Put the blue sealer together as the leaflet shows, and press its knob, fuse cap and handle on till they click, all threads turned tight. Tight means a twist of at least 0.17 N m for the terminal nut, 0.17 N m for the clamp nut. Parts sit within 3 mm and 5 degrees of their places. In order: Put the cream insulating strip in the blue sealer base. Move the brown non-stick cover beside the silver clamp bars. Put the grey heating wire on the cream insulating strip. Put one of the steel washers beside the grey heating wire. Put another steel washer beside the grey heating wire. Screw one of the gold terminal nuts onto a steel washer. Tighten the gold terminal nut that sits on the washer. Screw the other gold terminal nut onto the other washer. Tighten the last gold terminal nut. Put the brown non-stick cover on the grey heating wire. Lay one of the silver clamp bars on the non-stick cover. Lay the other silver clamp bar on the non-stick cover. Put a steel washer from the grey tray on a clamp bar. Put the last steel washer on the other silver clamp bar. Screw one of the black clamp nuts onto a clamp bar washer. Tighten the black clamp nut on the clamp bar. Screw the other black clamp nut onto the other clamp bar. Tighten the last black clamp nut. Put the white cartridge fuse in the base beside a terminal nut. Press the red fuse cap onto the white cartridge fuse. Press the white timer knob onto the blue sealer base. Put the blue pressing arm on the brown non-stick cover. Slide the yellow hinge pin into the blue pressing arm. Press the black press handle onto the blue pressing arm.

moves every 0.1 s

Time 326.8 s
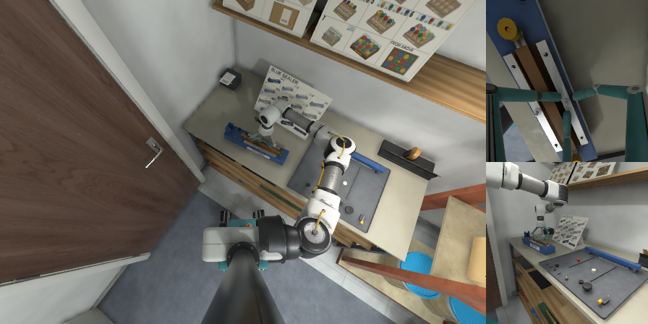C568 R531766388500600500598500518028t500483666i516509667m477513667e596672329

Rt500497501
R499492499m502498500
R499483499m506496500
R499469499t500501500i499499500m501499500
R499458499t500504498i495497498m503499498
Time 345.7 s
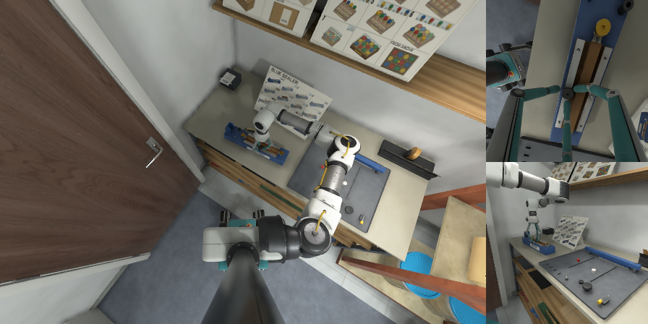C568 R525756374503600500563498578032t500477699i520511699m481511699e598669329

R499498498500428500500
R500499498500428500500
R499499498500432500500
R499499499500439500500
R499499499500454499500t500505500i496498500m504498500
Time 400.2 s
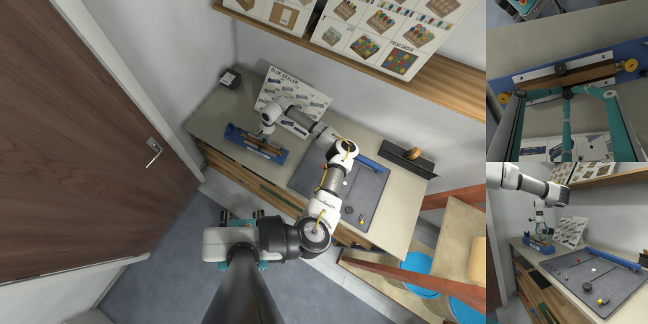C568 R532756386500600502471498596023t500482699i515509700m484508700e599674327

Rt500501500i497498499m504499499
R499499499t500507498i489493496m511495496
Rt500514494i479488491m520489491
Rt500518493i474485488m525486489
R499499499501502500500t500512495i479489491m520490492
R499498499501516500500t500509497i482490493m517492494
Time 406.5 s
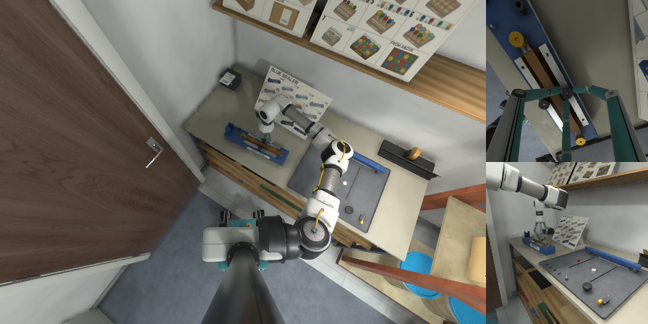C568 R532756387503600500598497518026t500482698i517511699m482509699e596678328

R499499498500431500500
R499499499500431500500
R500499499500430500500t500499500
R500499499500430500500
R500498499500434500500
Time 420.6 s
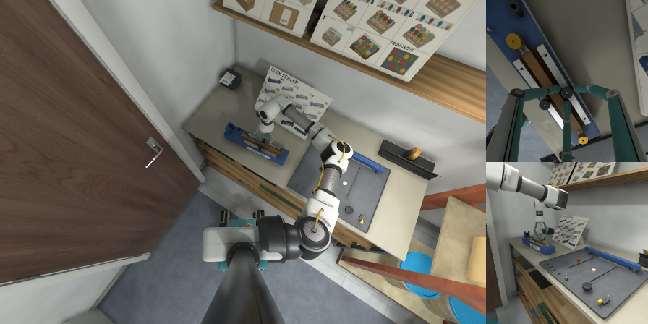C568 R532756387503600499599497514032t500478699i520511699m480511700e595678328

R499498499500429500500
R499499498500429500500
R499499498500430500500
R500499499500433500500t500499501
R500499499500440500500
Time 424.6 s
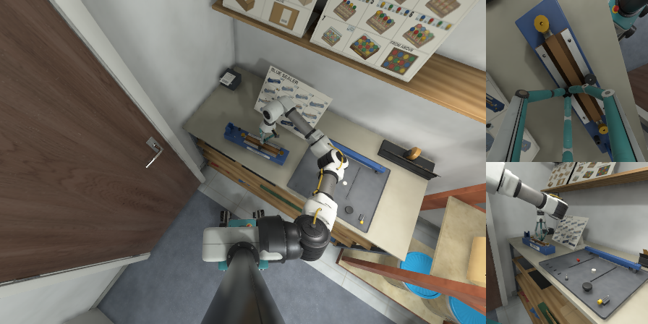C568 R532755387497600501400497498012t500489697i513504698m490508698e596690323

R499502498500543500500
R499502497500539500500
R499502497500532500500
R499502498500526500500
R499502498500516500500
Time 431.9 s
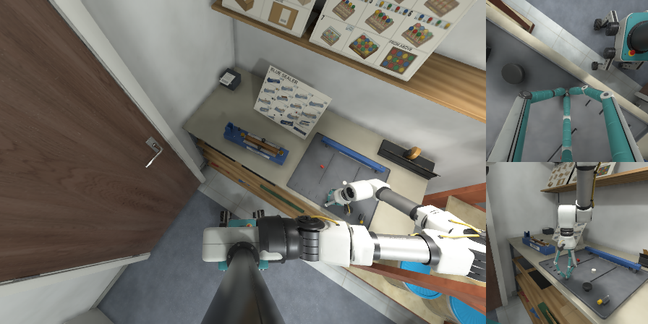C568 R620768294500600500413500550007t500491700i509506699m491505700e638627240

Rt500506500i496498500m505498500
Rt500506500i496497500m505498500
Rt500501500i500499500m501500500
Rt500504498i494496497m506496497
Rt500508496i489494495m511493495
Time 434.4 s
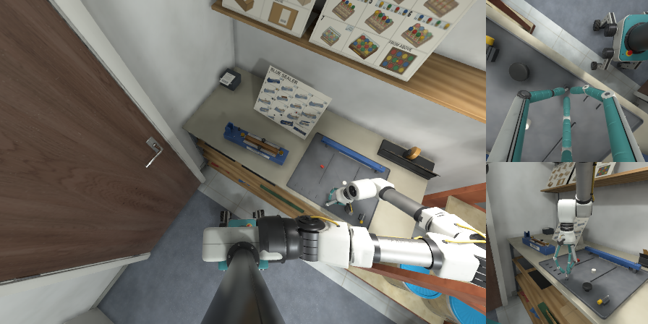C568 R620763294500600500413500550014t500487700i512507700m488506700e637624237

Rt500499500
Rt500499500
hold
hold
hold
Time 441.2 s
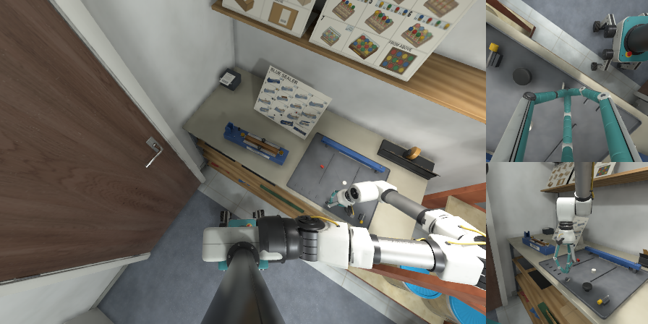C568 R621761291500600500414500550000t500496700i506504699m496504701e636620236

hold
Rt500505498i494496498m507495497
hold
R499496500500496498500t500504498i495497498m506496497
R499492499502490496500t500498499i499499499m500499498
R498491497504479491500t500492500i504502500m494503499e496493494
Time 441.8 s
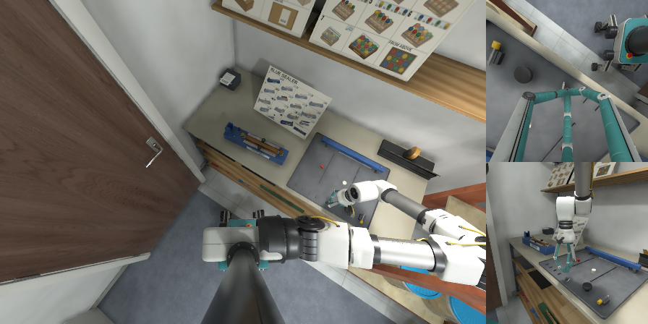C568 R620761292501600500412501548000t500495700i506503700m496504700e635619236

R497495495506467486500t500491500i506503500m492504499
R497501495508458483500m494504500
R498504495509454481500
R498506494509453481500
R499506493509453480500t500501500m500499500
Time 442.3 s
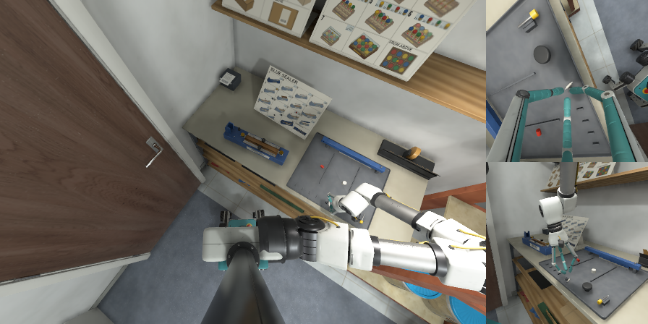C568 R622760291520596519403522491015t500486700i512506699m488508699e634617233

R499505494508457482500
R499503497507466485500e500508481
R499502498505473489500e498510476
R500502497505478490500e497513467
R501502496504479491500e492520452
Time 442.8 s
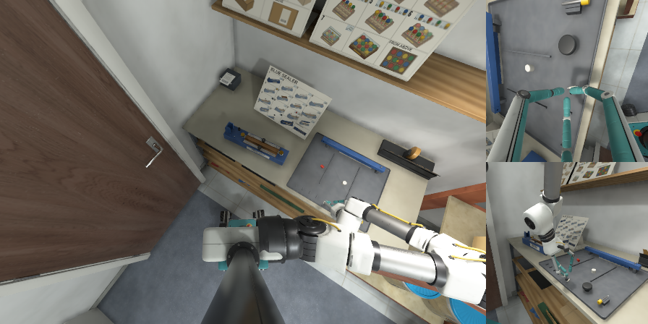C568 R622762290525589540425543449014t500487699i512506700m488507699e634621225

R501502496505478490500e485528436
R501503497505475490500e479532429
R500504496505474489500e475532434
R500504497506471489500e474527444
R501505497506468487500e477520457
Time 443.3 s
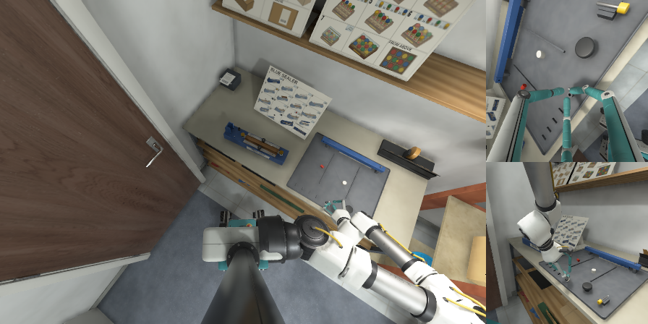C568 R623763290521582554456557431014t500487699i512506700m488507699e625633198

R502507497506469488500e483516471
R502511497505476490500e491517484
R501512499503485494500e498515494
R499510500e501512498
R499506500e501508499
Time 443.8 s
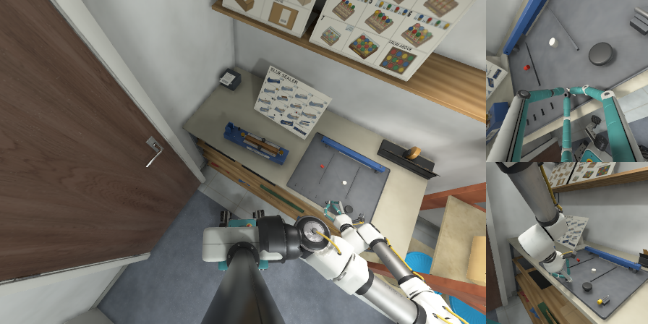C568 R623767290512576564487565425014t500487699i512506700m488507699e620640189

hold
hold
hold
hold
R499499501
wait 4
R499499501
hold
hold
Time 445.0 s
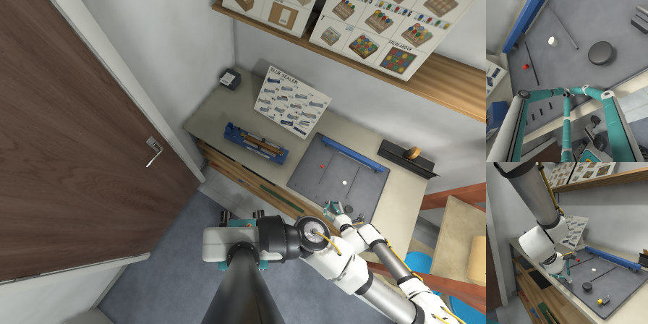C568 R623768290511576564487565425014t500487699i512506700m488507699e620641188

R500507503
R500514504500499500500
R499515504e505519504
R499510503e503514502
R499504501e502507502
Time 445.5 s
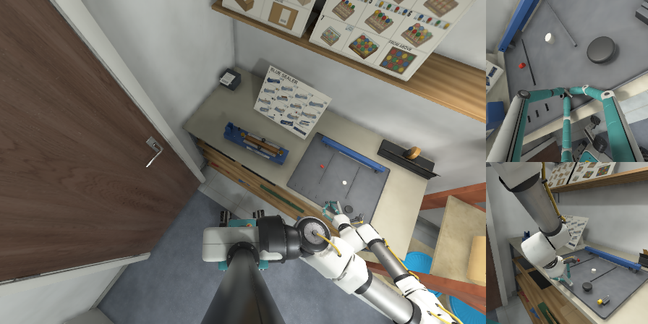C568 R623772291511576564488565425013t500487699i512506699m489506699e620646188

Re502504502
Rm499502501
R500502502t500503500i497501500m501501501
Rt500505500i495499500m503500501
Rt500505500
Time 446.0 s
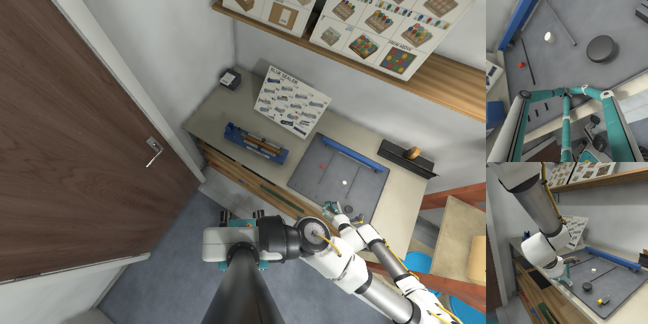C568 R623772291510576564487565425009t500490700i510505699m490504699e621646189

Rt500505500i496499500m503500501
Rt500505500i496498500m504499501
Rt500506499i496498500
Rt500504500i496498500m505499500
Ri499500500m506499500
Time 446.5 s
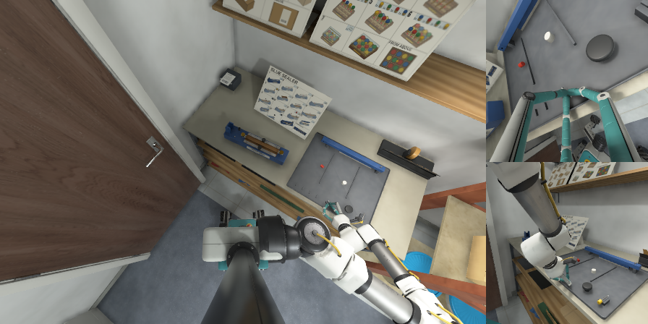C568 R623772291510576564487565425001t500495700i506503700m491503700e622646189

hold
Ri500500499m502501499
Rt500506497i493496497m507498497
Rt500510496i488493495m512495495
R501501503i487492495m512494496
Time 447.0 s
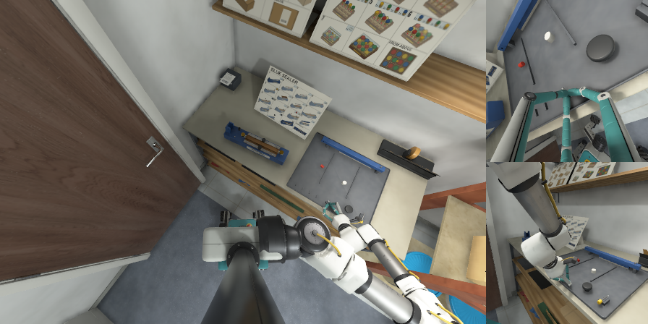C568 R623772291510576564487565425000t500497699i505504699m492504699e622646189

R501498502i489493496m511495497
R501493502i489493495m511494496
R501483502m511494496e497488498
R499476502i489492495e496481498
R499479501e497484500
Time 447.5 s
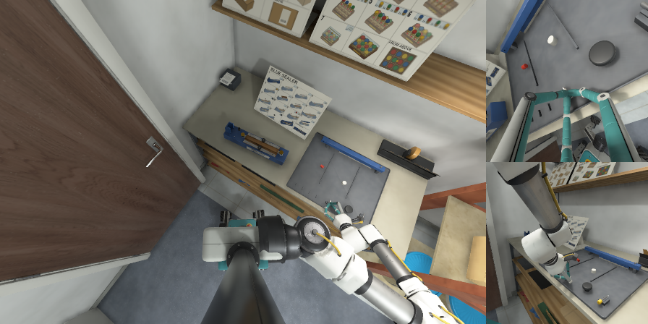C568 R623768291511576564488565425000t500497699i505504699m494503699e620643188

R498488501e499491501
Re501498502
hold
hold
Rt500505498i493494497m506497498
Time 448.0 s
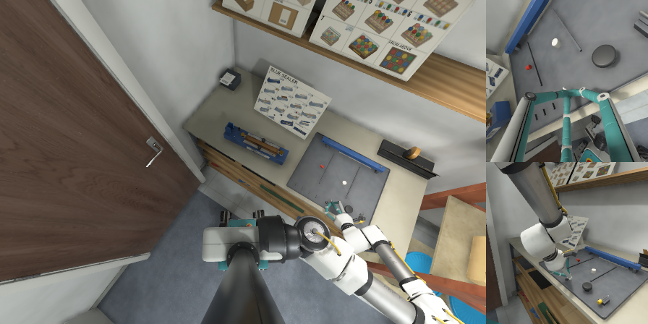C568 R623766291511576564488565425000t500497699i505504699m494503699e619641188

R496497507500502502500i494495498m505498499
R491494519500505505500t500504499i495496498m504498499
R484491534501508509500t500504498m504498498
R478488545501511512500
R474486552502513514500
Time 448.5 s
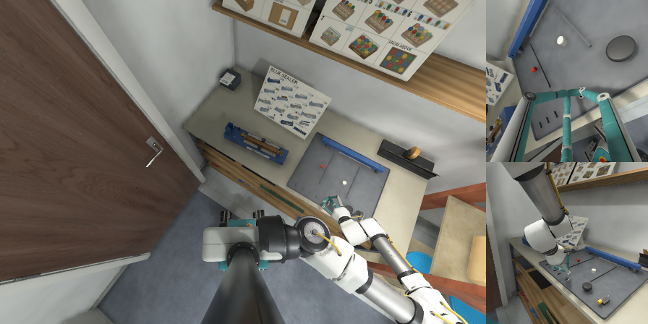C568 R619763300509576564476564427000t500497699i505504700m493504699e622645191

R472484554501514515500
R471484554501514515500
R469484553500513515500e521535533
R468484552500513516500t500504499
R467484552499513516500
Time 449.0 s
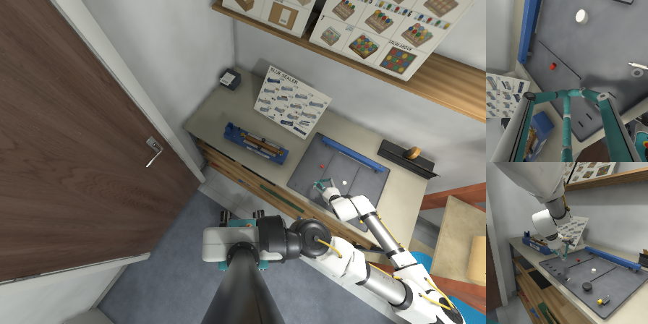C568 R608758321506577564450558435000t500497699i505504700m493504699e630661202

R467484551498514517500i495497498
R465484550498513517500t500504498
R465483549497513517500e524496571
R463483548496513517500e523479581
R462483547495512517500t500503499e518470584
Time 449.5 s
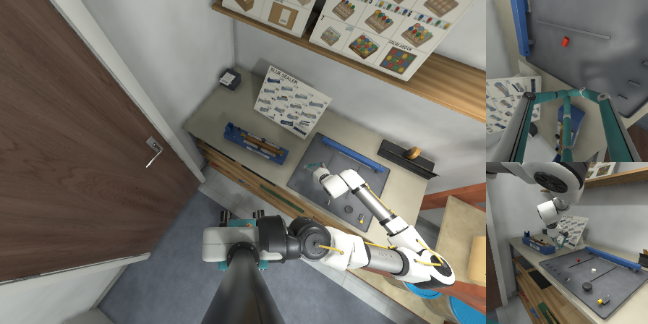C568 R592750344497579561424538447000t500496699i505505700m493504699e640665230

R459484546495512518500
R457485544495512518500
R457486543494511518500
R456488543494511518500
R455492542493510519500
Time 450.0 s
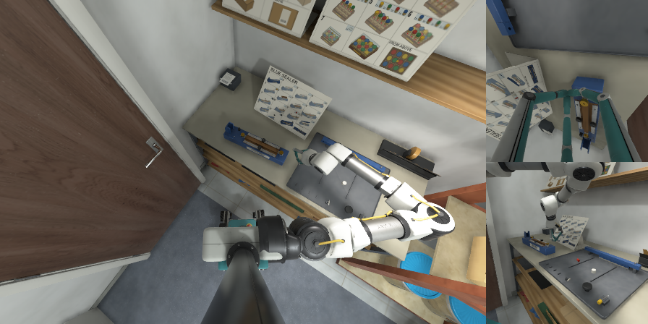C568 R574745363486582555409511460000t500496699i505505700m493504699e642655263

R454495540492510519500
R453498539492509519500
R452499538492508519500i496497498
R451500536492507520500
R451500535491507520500m505497499
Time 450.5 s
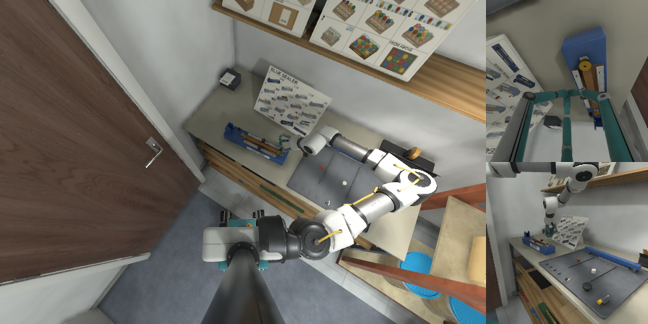C568 R553744380469582548406480473000t500496699i505505700m493504699e634651288

R450501533491506520500
R449500532491505519500e477512539
R448501531490505519500
R447500530490504519500
R446501528490504519500
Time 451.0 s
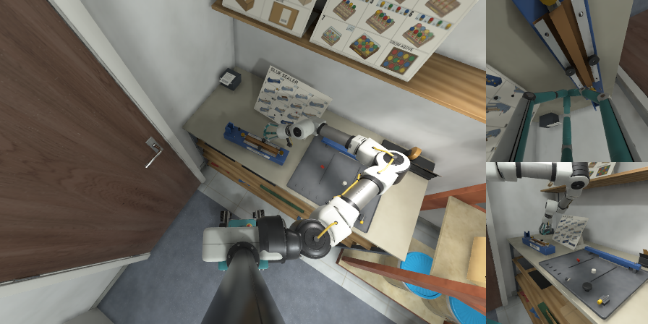C568 R530744394450578538414451486000t500496699i505504700m494503699e624656306

R445501526491503519500
R445501524490502519500
R445501523490501519500
R446502522491501519500t500503498
R453504518492501516500
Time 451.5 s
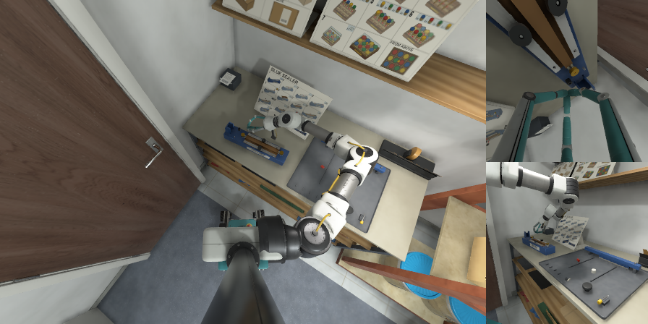C568 R506745404431567528430428498000t500496699i505504700m494503699e611671318

R465508513494501512500
R478509507497501507500
R489509502
hold
R499502499500500501500
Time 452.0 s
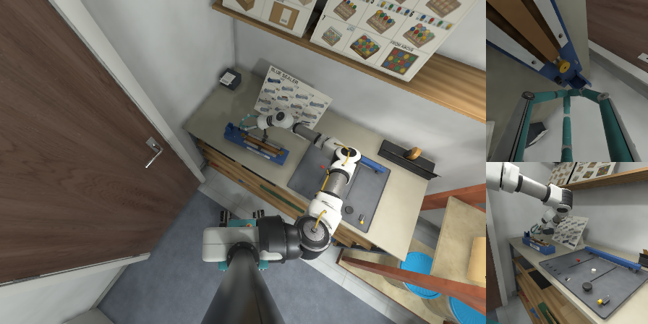C568 R496748408424560525439421503000t500496699i505504699m494503699e604680321

hold
hold
hold
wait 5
R499498497
hold
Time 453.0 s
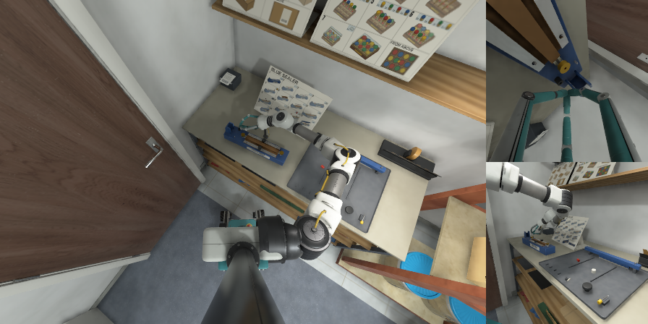C568 R496748408423559525439421503000t500496699i505504699m494503699e604681321

hold
hold
hold
R505487495501497498500t500502499i497498498m504498498
R513477490503494497500t500497500i501501499m500500499
R530477481506486493500t500491500i506503500m496503500
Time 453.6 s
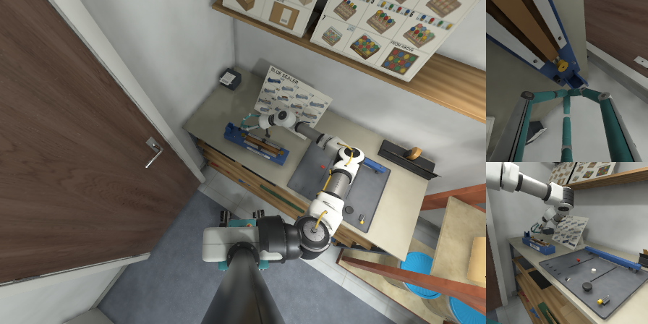C569 R499744405424561523437422499001t500494699i506505699m493503699e606678320

R545486470509478490500t500490501i507504501m495504501
R556493464510472487500
R560496461511470487500t500498500
R560497459511469486500i501500500m499500500
R560498459511469486500t500501500
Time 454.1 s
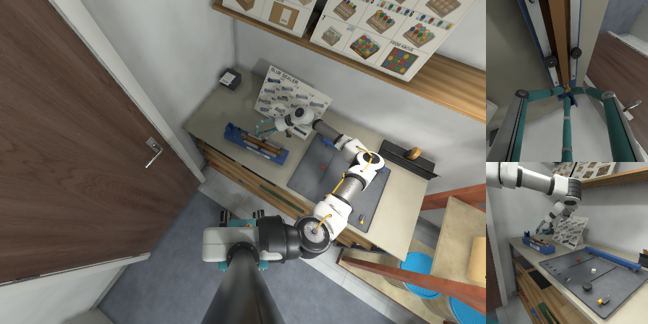C568 R524742389431572504433438460015t500485699i512508700m489507700e617671312

R559498459511469486500i500499500e522480478
R559498459511469486500
R559497458511469486500t500501500i499499500
R559498458510470486500
R558498458510470486500
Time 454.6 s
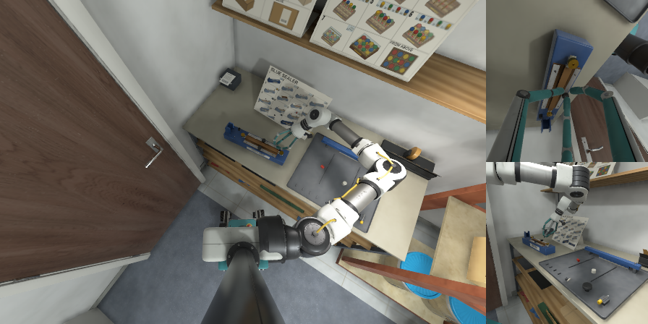C568 R551743371449585490448460424014t500487699i512507700m488507700e627663301

R558498458511470485500
R558497457511469485500
R558497457511470485500
R558498457511470486500
R558498457511470486500
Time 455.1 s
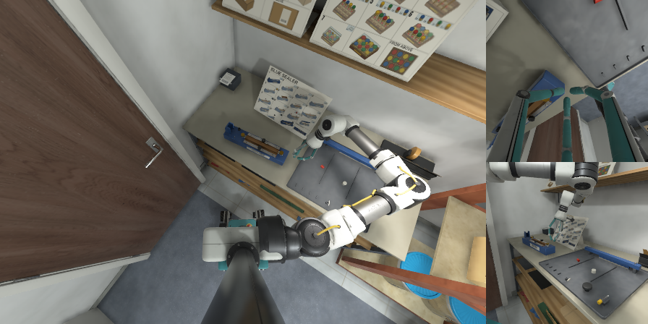C568 R575743354471595489478482404014t500487699i511507700m488507700e636658284

R558499456510470486500
R557499456510470486500
R554499458510472486500
R549499462509475488500
R537502471507481491500
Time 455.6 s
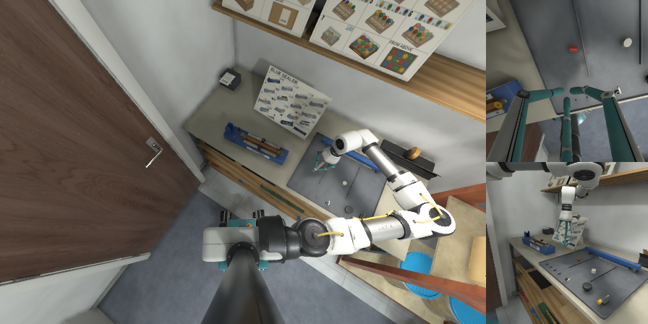C568 R603744336495600498521499402014t500487699i511507700m488507700e642655260

R524506480504487494500
R512508490502493496500
R505506495
R500503498
hold
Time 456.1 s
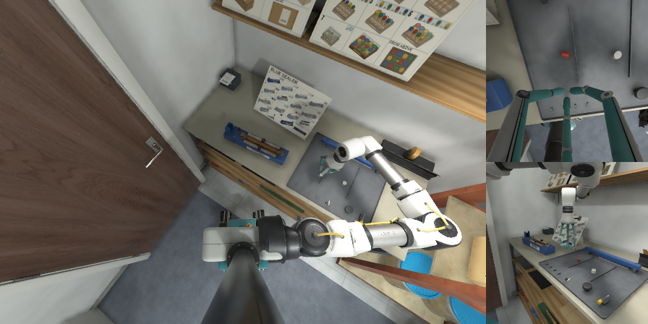C568 R608747332500600500530500405014t500487699i511507700m488507700e643654253

hold
R499499499
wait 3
R501496494496507498500
R504496489492515495500
R507502481485528491500
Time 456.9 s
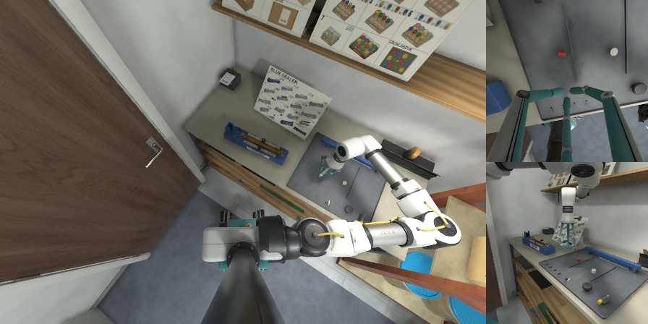C568 R608746331501600498526498403014t500487699i511507700m488507700e642655254

R511512474479537488500
R514519470475544486500
R516522468473546485500
R516523467473546484500e494508535
R517523467473546484500
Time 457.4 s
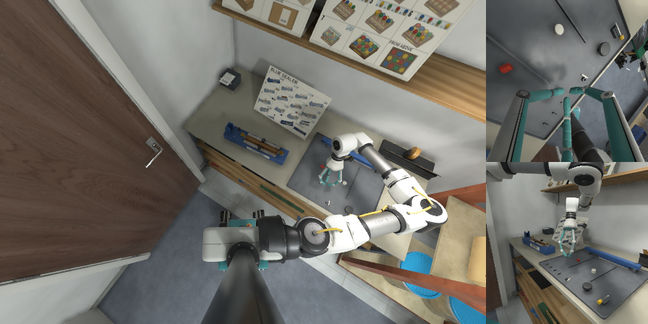C568 R615753318506593463467467412014t500487699i511507700m488507700e641658267

R519523467474546484500
R520523466474546484500
R519523466475544485500
R517521469478540487500
R513521476483530490500
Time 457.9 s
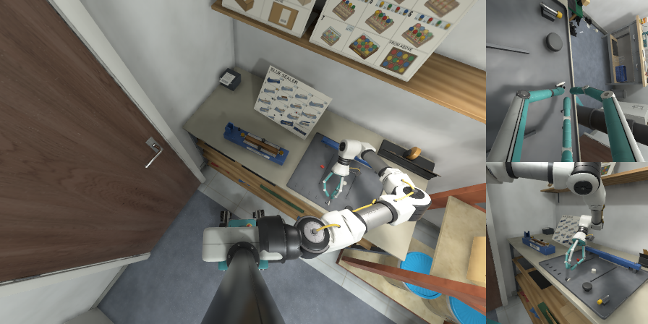C568 R622763300485569429413457477014t500487699i511507700m488507700e638663276

R508519484489520493500
R503515491495510496500
R501509496
R499504498
hold
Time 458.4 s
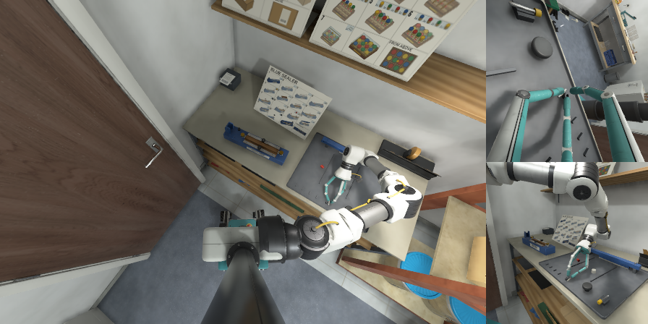C568 R624768296475563426408461498014t500487699i511507700m488507700e637667278

hold
hold
hold
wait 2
R500505499
R500511498499500500500
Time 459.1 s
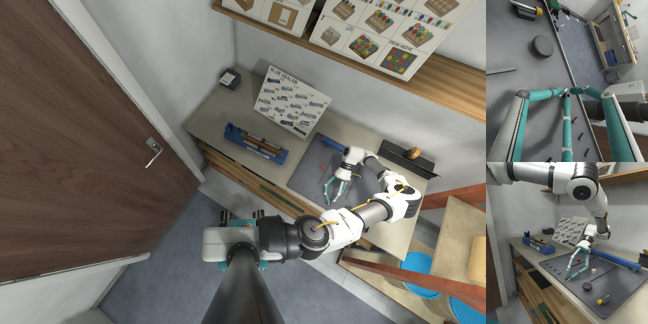C568 R624770296475563426408461497014t500487699i511507700m488507700e637667279

R499512498
R499509498
hold
hold
hold
hold
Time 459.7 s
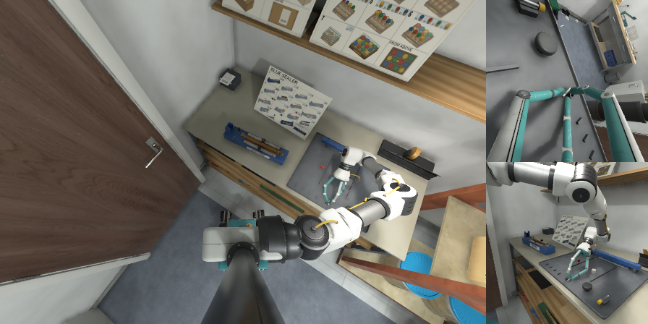C568 R624772296475562426408461498012t500489699i511507700m489507699e636669281

Rt500498502
hold
Rt500497502
Rm499498501
R498502497
Rt500495502m498498501
Rt500495501m498498500
hold
R498501497t500504501i495497500m504496500
Rt500503501m504497500
Rt500504500i495497500
R499501496t500506500i495497500m505496500
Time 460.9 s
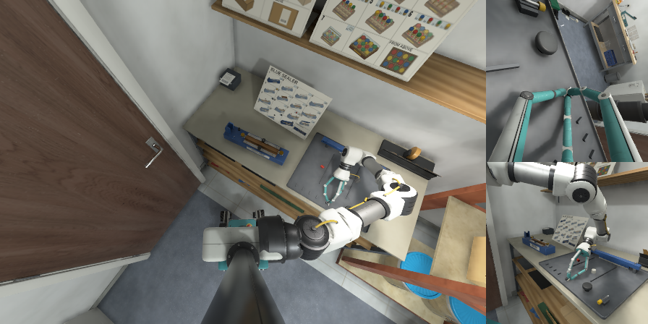C568 R624772296475562426408461498005t500492700i507504700m491506700e636669280

Ri499499500
Rt500501499i498499499m501498499
Rt500504498i492496497m506495497
Rt500506496i489494495m510493495
Rm510493496
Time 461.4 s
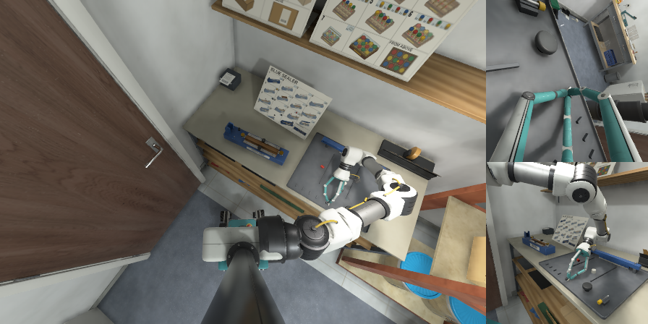C568 R624772296475562426408461498002t500496699i507504700m491505699e636669280

Rt500505498
hold
hold
R500500498
R501499500
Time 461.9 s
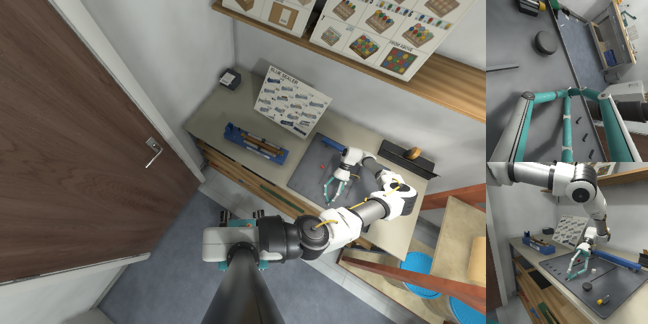C568 R624772296475562426408461498001t500496698i506504700m492505699e636669281

R502498503
R502498506
R502497509t500506498i490493496m507494497
R502496510t500507497i488493495m508494496
R503495509i488492495m509493496
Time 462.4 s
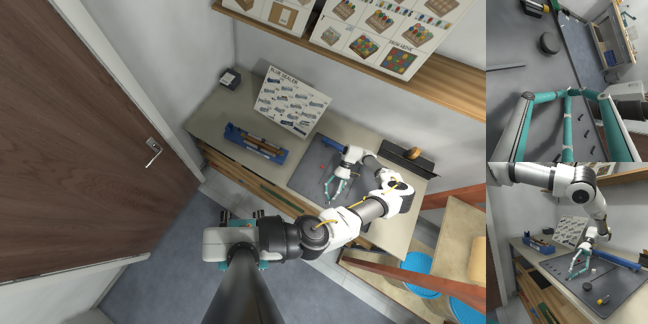C568 R625772299475562426408461498000t500496698i505503699m496503698e635670283

R502495508t500505498i491494496m505496498
R502495506
R501495505t500506498i490494496m507496497
Rt500507497i488493495m509495496
Rt500502501i497498500m502498501
